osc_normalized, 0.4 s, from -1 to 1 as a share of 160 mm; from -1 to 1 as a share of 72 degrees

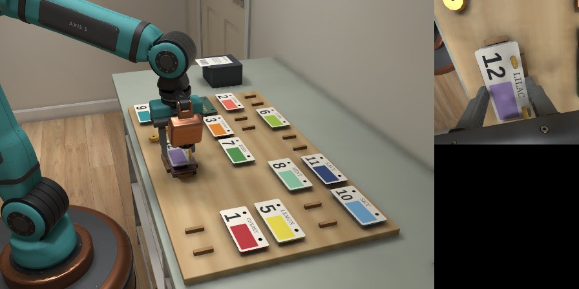R 479 -44 58, 0 0 -100, 92 40 0, 54. Camera 665 -916 565, -9 87 -49, 99 11 0

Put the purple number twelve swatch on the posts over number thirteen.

[0.002, 0.006, -0.029, 0.000, 0.002, 0.000, -0.25]
